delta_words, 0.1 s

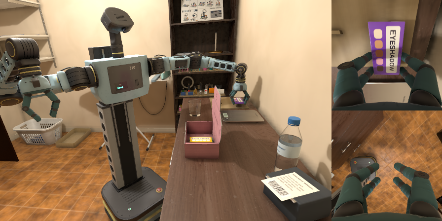R -435 217 601, 9 99 -11, -77 0 -64, 30, tips 18 -23 131, 19 23 131, -19 23 131, -19 -23 131. L 464 426 1197, 0 100 3, 99 0 -16, 53, tips 19 34 130, 19 -35 131, -19 -34 131, -19 35 131. Base. Camera 1270, -2 36 93, 100 7 0

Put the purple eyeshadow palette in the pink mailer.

R left 1 tipaway 0 open 1t500499500i500500500m500500500r500500500 L left 35 up 51 near 20 cw 7 close 15t500491499i500516497m500515498r500485497 B500500500
